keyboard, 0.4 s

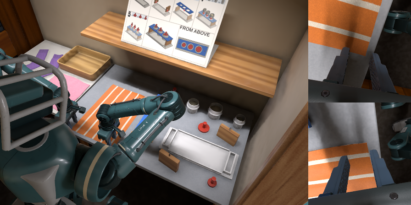R -178 971 648, 2 100 4, -42 4 -91, 34. L -384 971 742, 1 100 4, -43 4 -90, 33. Base. Camera 1012, 2 73 68, 100 -3 0

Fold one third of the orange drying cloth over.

R> a1 f21 L> f21 w1
